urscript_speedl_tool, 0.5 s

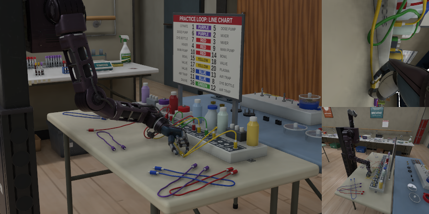R 73 518 1514, 17 65 -74, 98 -8 17, 13, tips 8 21 104, 12 57 105, 5 37 62, -8 34 55, -18 33 50. Base. Camera 526, 0 22 97, 100 0 0

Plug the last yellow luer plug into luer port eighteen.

speedl(in_tool([0.000, 0.000, 0.000, 0.00, 0.00, 0.00]), a=5)
rq_move(255)
set_thumb([-0.003, 0.014, 0.000])
set_index([0.001, -0.017, -0.001])
set_middle([0.000, 0.000, 0.000])
set_ring([0.000, 0.000, 0.000])
set_little([0.000, 0.000, 0.000])
set_base([0.000, 0.000, 0.000])
